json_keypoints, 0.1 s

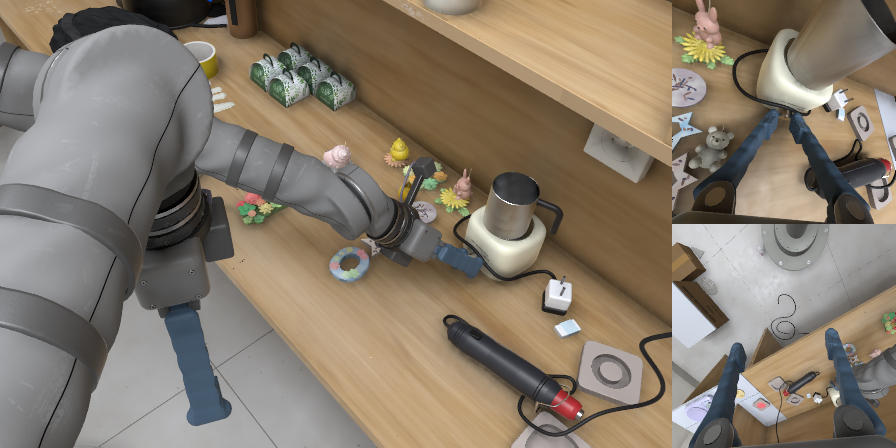R 472 -136 305, 0 0 -100, -7 100 0, 124. L 852 87 30, 74 -2 -67, 30 -88 36, 19. Camera 528 -432 767, 15 65 -75, 98 -22 1
{"right": {"points": [472.2, -136.4, 424.7, 477.1, -208.1, 304.6, 467.2, -64.5, 304.8]}, "left": {"points": [762.9, 90.2, 110.6, 857.3, 70.3, 36.8, 845.8, 104.4, 22.9]}}

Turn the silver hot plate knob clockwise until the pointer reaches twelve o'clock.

{"right": {"points": [472.3, -136.4, 424.7, 477.1, -208.1, 304.6, 467.3, -64.4, 304.8]}, "left": {"points": [762.9, 90.2, 110.5, 859.6, 63.5, 39.5, 843.6, 110.9, 20.1]}}
